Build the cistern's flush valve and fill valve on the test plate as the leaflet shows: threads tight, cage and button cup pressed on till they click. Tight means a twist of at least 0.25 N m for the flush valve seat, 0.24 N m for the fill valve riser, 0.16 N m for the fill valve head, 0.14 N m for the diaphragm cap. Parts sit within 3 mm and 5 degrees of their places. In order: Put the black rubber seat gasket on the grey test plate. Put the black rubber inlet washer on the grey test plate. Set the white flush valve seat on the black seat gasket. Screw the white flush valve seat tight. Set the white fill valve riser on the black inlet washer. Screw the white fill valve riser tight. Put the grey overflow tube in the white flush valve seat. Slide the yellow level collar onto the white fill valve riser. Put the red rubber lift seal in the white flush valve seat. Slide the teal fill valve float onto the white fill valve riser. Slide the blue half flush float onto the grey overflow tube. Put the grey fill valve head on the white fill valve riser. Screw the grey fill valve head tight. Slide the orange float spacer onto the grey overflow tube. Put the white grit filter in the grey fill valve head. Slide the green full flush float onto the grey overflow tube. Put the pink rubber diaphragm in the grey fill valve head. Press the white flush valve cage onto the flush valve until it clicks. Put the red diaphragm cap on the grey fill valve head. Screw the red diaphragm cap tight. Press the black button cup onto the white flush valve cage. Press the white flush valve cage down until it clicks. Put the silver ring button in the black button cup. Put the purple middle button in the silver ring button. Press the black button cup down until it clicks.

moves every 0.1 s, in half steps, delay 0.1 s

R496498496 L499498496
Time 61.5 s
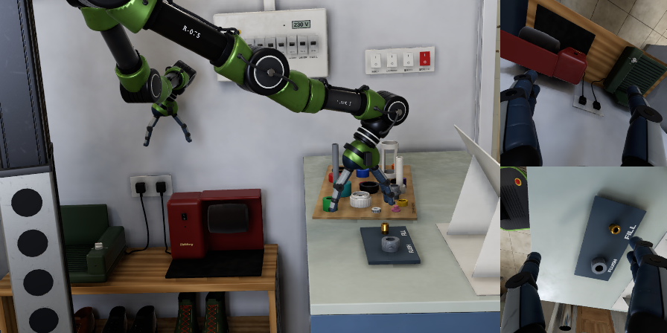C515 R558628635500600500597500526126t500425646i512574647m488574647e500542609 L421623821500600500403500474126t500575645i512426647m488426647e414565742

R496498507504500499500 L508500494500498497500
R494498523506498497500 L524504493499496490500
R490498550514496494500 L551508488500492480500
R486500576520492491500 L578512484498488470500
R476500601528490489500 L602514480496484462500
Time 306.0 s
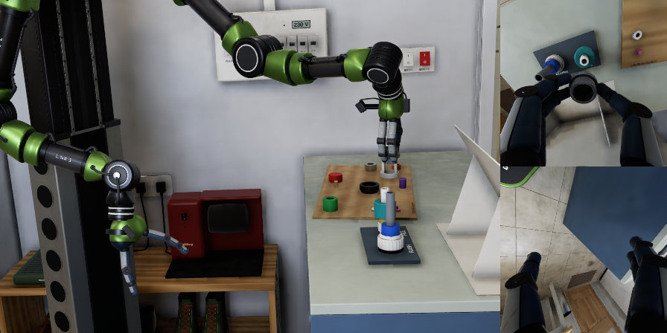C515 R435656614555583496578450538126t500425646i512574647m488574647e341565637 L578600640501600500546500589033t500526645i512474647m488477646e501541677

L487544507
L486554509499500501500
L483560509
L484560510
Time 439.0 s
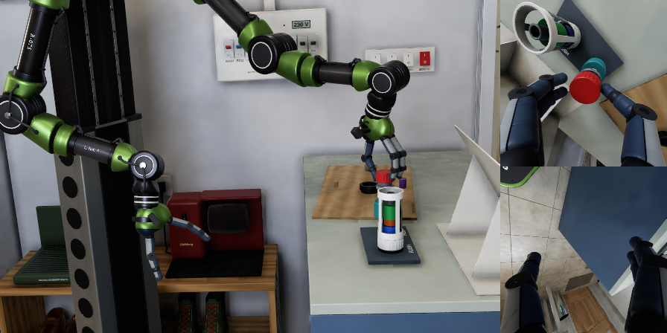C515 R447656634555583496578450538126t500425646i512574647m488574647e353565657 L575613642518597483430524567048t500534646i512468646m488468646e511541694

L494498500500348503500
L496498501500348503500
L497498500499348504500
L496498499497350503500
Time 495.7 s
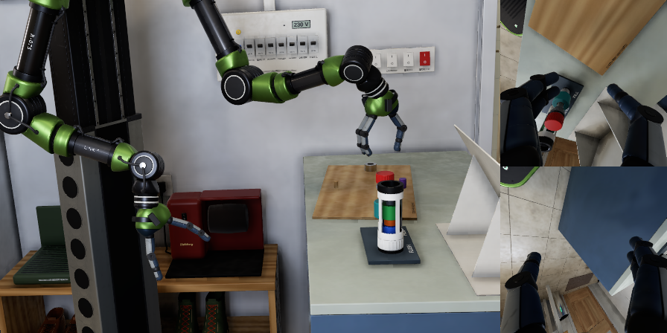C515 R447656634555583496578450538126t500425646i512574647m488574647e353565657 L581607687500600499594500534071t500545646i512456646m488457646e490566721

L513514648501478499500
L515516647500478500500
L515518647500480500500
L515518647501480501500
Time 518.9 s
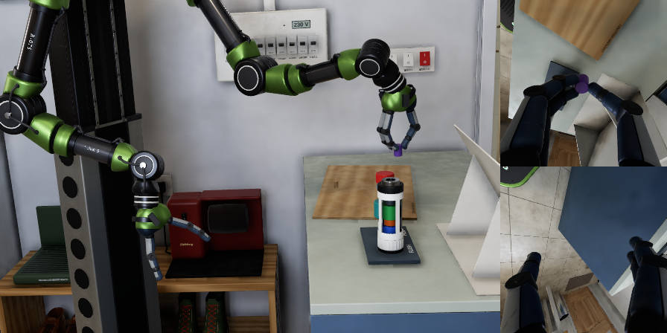C515 R447656634555583496578450538126t500425646i512574647m488574647e353565657 L587599663500600501597500526012t500515645i512484647m488486646e501556706

L460454364
L460458362
L460462362
L460468362
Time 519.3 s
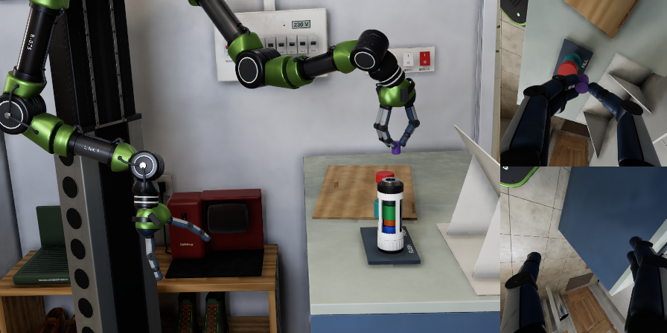C515 R447656634555583496578450538126t500425646i512574647m488574647e353565657 L581593641500600501597500526012t500515645i512484647m488486646e503548694

L461478363
L464498377
L470518397
L479534431
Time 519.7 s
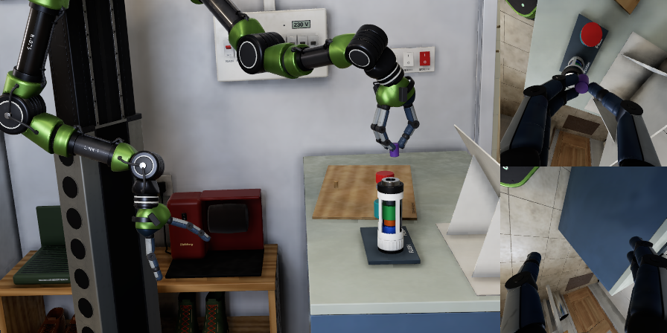C515 R447656634555583496578450538126t500425646i512574647m488574647e353565657 L576590620500600501597500526012t500515645i512484647m488486646e504535680

L487540462t500493498i500507498m500506498
L491530486
L496518499
Li500508497
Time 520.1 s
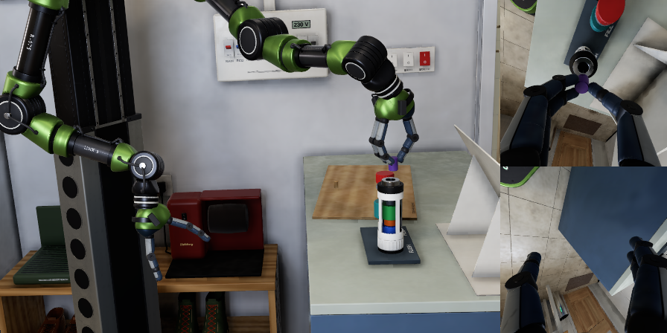C515 R447656634555583496578450538126t500425646i512574647m488574647e353565657 L573596613500600501597500526012t500515645i512485647m488487646e504530676

hold
hold
hold
hold
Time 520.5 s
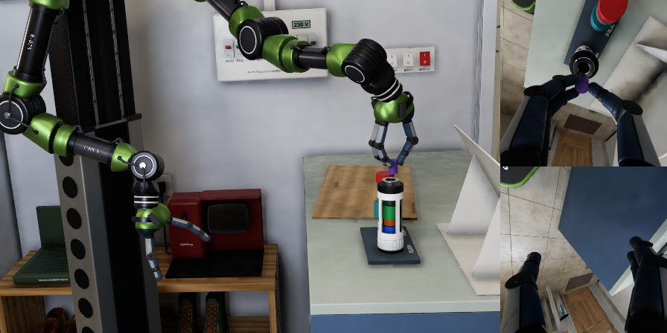C515 R447656634555583496578450538126t500425646i512574647m488574647e353565657 L573597613500600501597500526011t500515645i512485646m488487646e504530676

hold
hold
L500498506
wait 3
L497502511
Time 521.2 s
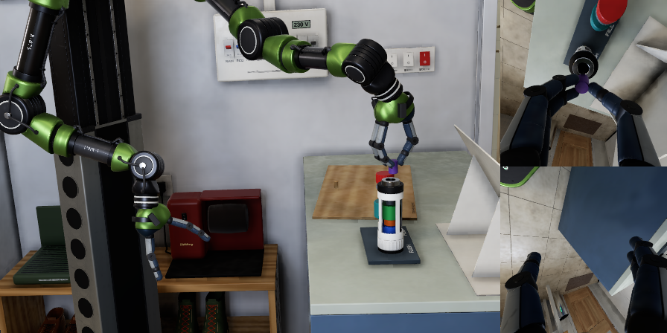C515 R447656634555583496578450538126t500425646i512574647m488574647e353565657 L574597613500600501597500526011t500515645i512485646m488487646e504531677

L494508520
L493518524
L494522523
L496518516
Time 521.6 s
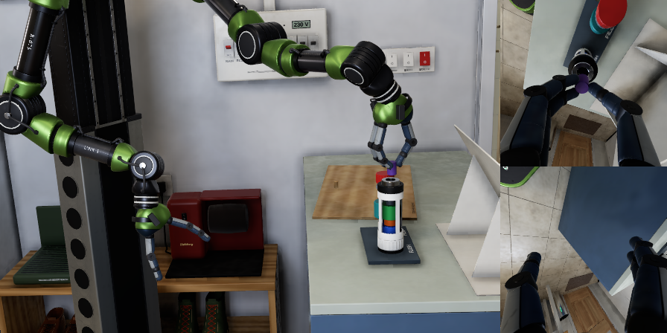C515 R447656634555583496578450538126t500425646i512574647m488574647e353565657 L573599616500600500597500526011t500515645i512485646m488487646e503534679

hold
hold
hold
hold
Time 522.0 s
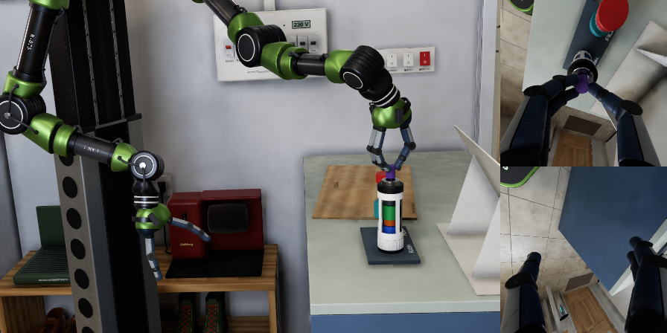C515 R447656634555583496578450538126t500425646i512574647m488574647e353565657 L573601616500600501597500526011t500515645i512485646m488487646e503535680

hold
L500500503
L500506503
L500512503
L500516503
L497516503
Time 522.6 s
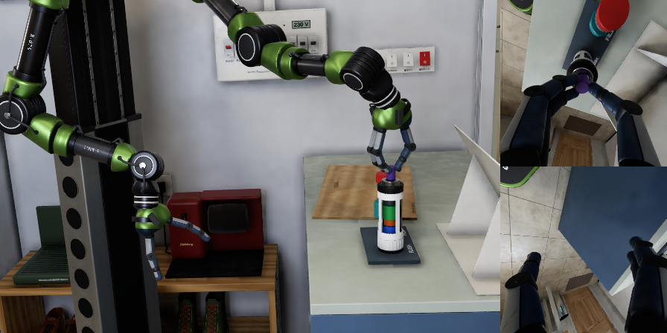C515 R447656634555583496578450538126t500425646i512574647m488574647e353565657 L573602616500600500597500526011t500515645i512485646m488487646e503535679

L497516503
L497516503499500499500
hold
L499506504
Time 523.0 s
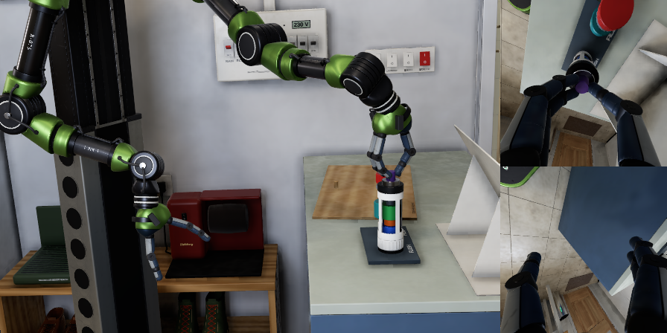C515 R447656634555583496578450538126t500425646i512574647m488574647e353565657 L573605616500600500597500526011t500515645i512485646m488487646e503534679

hold
hold
hold
Lt500494498i500505498m500505498
Lt500498499i500502499m500502499
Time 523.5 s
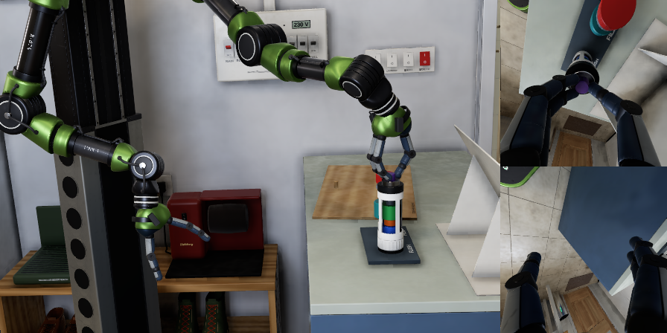C515 R447656634555583496578450538126t500425646i512574647m488574647e353565657 L573605616500600500597500526011t500515645i512485646m488487646e503535679

Lt500501500i500499500m500499500
Lt500502500i500498500m500498500
Lt500503500i500497500m500497500
Lt500504500i500496500m500495500
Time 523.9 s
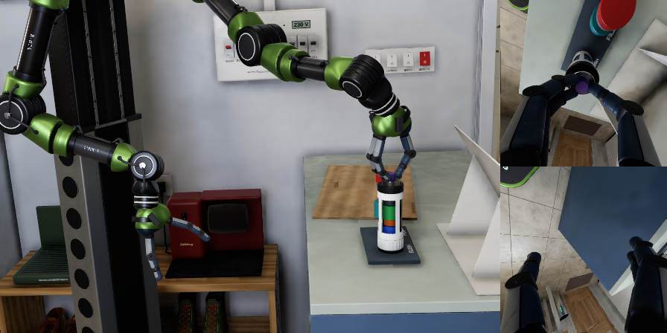C515 R447656634555583496578450538126t500425646i512574647m488574647e353565657 L573605616500600500597500526017t500517645i512483646m488484646e503535679

Lt500512500i500487500m500486500
Lt500520500i500476499m500480500
Lt500524500i500467498m500476500
Li500479499
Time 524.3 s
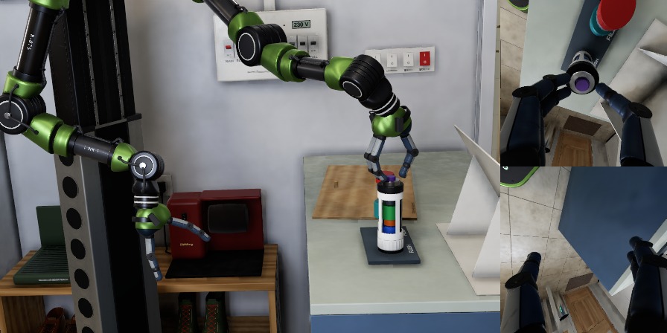C515 R447656634555583496578450538126t500425646i512574647m488574647e353565657 L573605616500600500597500526060t500538646i512457646m488463647e503535679

Li500493500
Li500502501
hold
Li500502501
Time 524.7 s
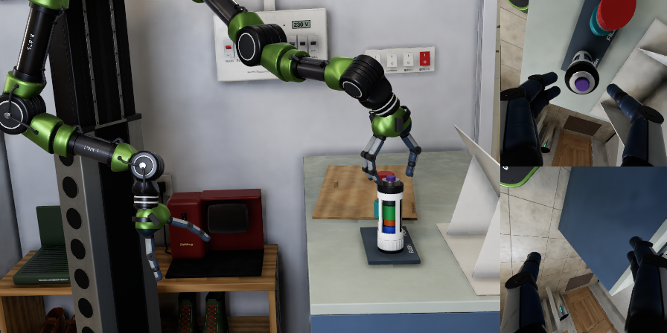C515 R447656634555583496578450538126t500425646i512574647m488574647e353565657 L573605616500600500597500526071t500544645i512456646m488457646e503535679

hold
Li500501500
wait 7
L497504503
L497512503
L497518503
L497520503
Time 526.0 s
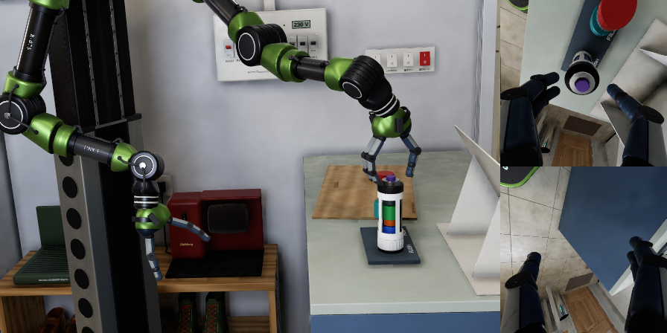C515 R447656634555583496578450538126t500425646i512574647m488574647e353565657 L573607616500600500597500526070t500544645i512457647m488457646e503534679

L497520503
L497520503
L497518503
L497518503
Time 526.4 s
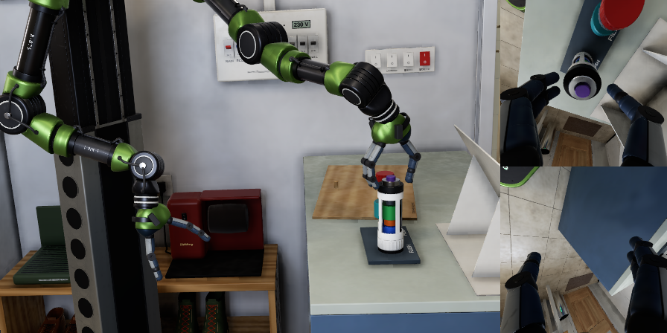C515 R447656634555583496578450538126t500425646i512574647m488574647e353565657 L573610616500600500597500526070t500544645i512457647m488457646e504533678

L497512503
hold
hold
hold
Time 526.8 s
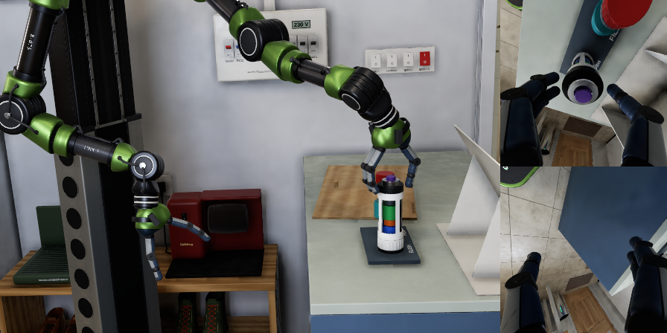C515 R447656634555583496578450538126t500425646i512574647m488574647e353565657 L573612616500600500597500526070t500544645i512457647m488457646e505531677

hold
Lt500496500i500504500m500504500
Lt500495500i500505500m500505500
Lt500495500i500505500m500505500
Lt500495500i500505500m500505500
Lt500495500i500505500m500505500
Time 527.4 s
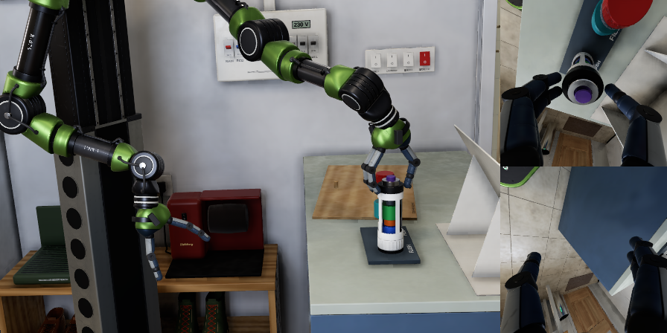C515 R447656634555583496578450538126t500425646i512574647m488574647e353565657 L573612616500600500597500526060t500539645i512462647m488462646e505531677

Lt500495500i500505500m500505500
Lt500495500i500505500m500505500
Lt500499500i500501500m500500501
Lt500496500i500503500m500502500
Lt500492498i500506499m500506499
Lt500490498i500508499m500508499
Lm500508499
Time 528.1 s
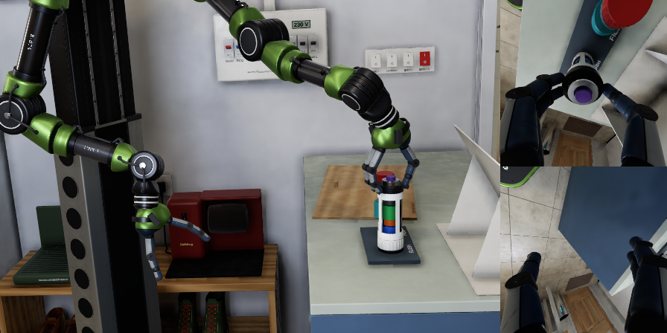C515 R447656634555583496578450538126t500425646i512574647m488574647e353565657 L573612616500600500597500526052t500534645i512465647m488466647e505531677

Lt500490499i500509499m500509499
hold
Lt500490498
hold
hold
hold
L497496503
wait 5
L497494503
hold
hold
hold
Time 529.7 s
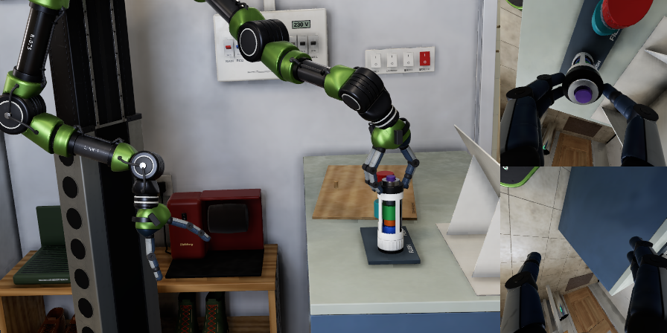C515 R447656634555583496578450538126t500425646i512574647m488574647e353565657 L573612616500600500597500526052t500535645i512465647m488466647e504532678

L497496503t500492499i500506499m500506499
Lt500497500i500502500m500502500
Lt500501500i500499500m500499500
Lt500502500i500498500m500498500
Lt500503500i500496500m500496500
L499498504t500504500i500495500m500495500
Lt500512500i500488500m500488500
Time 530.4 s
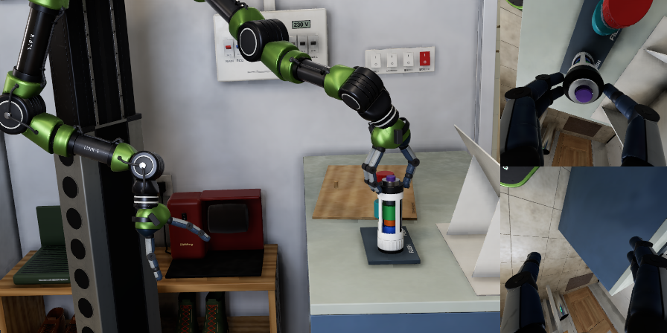C515 R447656634555583496578450538126t500425646i512574647m488574647e353565657 L572612616500600500597500526059t500538646i512462647m488462647e504532677

L499496504t500513500i500488500m500487500
L499482504
L496464504
L494444506
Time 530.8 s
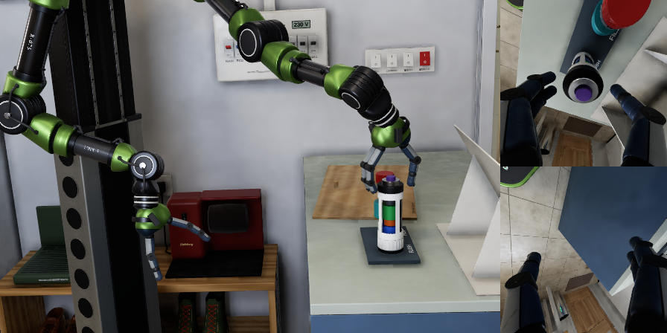C515 R447656634555583496578450538126t500425646i512574647m488574647e353565657 L572609616500600500597500526083t500551646i512450647m488450647e504533678

L490428507
L469420520
L445416533
L414424547
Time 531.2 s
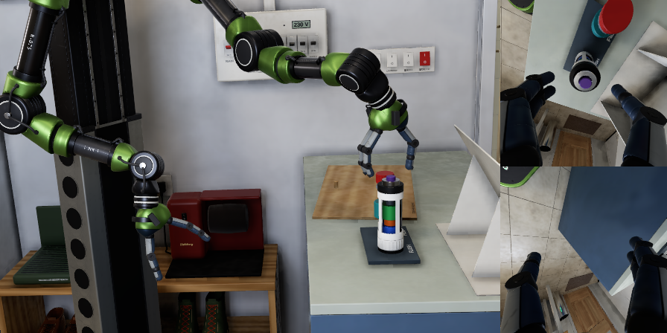C515 R447656634555583496578450538126t500425646i512574647m488574647e353565657 L568597619501600500597499526084t500551646i512450647m488450647e499541683

L393434557
L384450563
L389464561
L405476550
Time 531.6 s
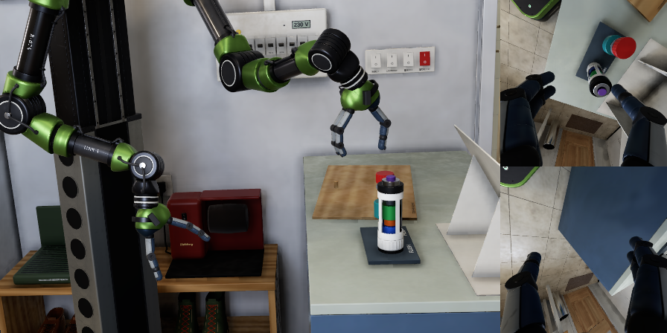C515 R447656634555583496578450538126t500425646i512574647m488574647e353565657 L553589627501600499597499526084t500551646i512450647m488450647e488554692

L428486538
L453494524
hold
L490498507
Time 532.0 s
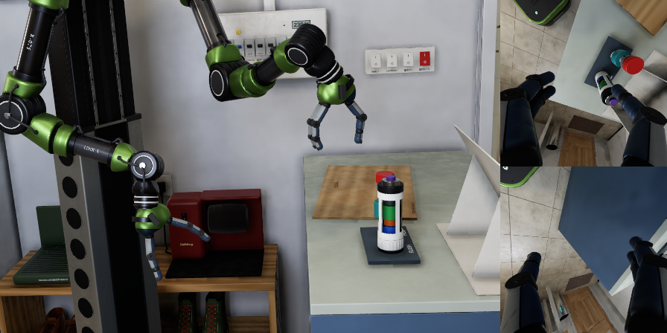C515 R447656634555583496578450538126t500425646i512574647m488574647e353565657 L544588631501600500597499526084t500551646i512450647m488450647e483559697

hold
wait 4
L500502503
L501502501
hold
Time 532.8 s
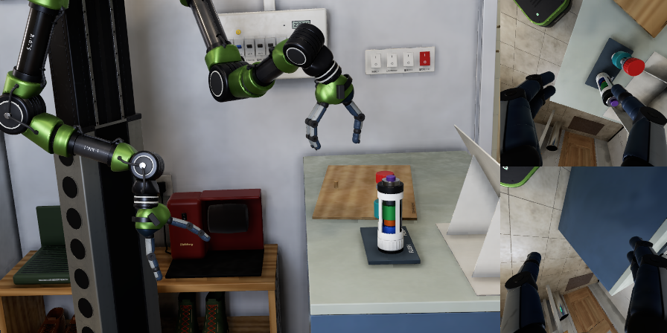C515 R447656634555583496578450538126t500425646i512574647m488574647e353565657 L544588631500600500597500526084t500551646i512450647m488450647e483559697

hold
hold
hold
hold
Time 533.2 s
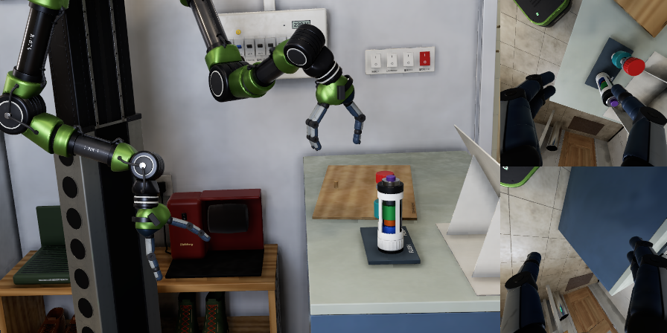C515 R447656634555583496578450538126t500425646i512574647m488574647e353565657 L544588631500600500597500526084t500551646i512450647m488450647e483559697

hold
hold
hold
hold
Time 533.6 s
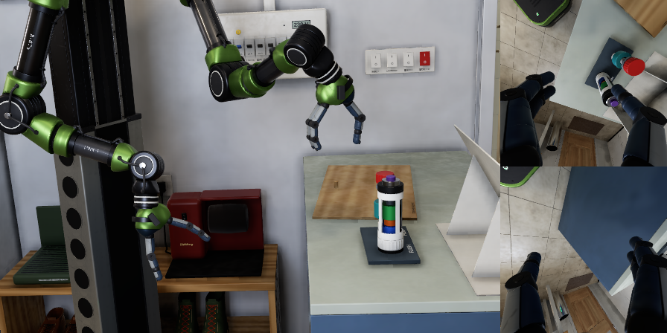C515 R447656634555583496578450538126t500425646i512574647m488574647e353565657 L544588631500600500597500526084t500551646i512450647m488450647e483559697

done
